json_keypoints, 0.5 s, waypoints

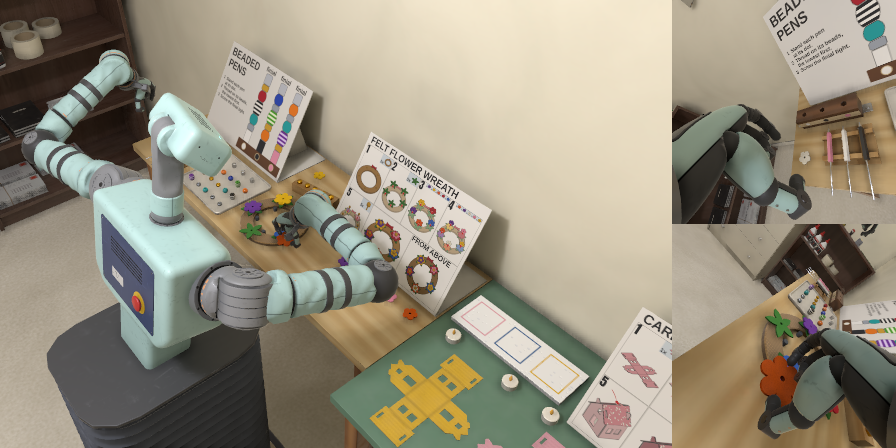R 414 83 47, 0 3 -100, -2 100 3, 26, tips 13 13 91, 13 66 91, 5 37 58. L 342 650 225, 0 0 -100, -80 -60 0, 31, tips 13 -10 91, 13 -69 92, 5 -36 63. Base. Camera -312 -992 1253, 48 57 -66, 77 -64 0
{"right": {"points": [415.0, 78.8, 166.9, 414.8, 59.7, 46.2, 414.1, 105.4, 47.7], "thumb": [12.7, 13.1, 90.8], "index": [13.2, 66.0, 91.2], "middle": [5.1, 36.8, 58.4]}, "left": {"points": [341.7, 650.0, 345.0, 321.7, 634.7, 224.9, 362.2, 665.1, 225.0], "thumb": [13.0, -9.6, 91.0], "index": [13.0, -69.3, 91.7], "middle": [5.3, -36.2, 62.5]}, "base": [0.0, 0.0, 0.000]}

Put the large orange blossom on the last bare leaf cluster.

{"right": {"points": [396.9, 151.3, 167.7, 397.1, 133.7, 47.1, 395.8, 176.9, 48.5], "thumb": [12.9, 14.2, 90.5], "index": [13.1, 64.9, 91.4], "middle": [5.1, 36.8, 58.3]}, "left": {"points": [341.8, 650.0, 344.9, 321.7, 634.6, 224.9, 362.3, 665.1, 224.9], "thumb": [12.6, -10.2, 91.0], "index": [13.1, -68.8, 91.7], "middle": [5.4, -36.2, 62.2]}, "base": [0.0, -0.2, 0.000]}
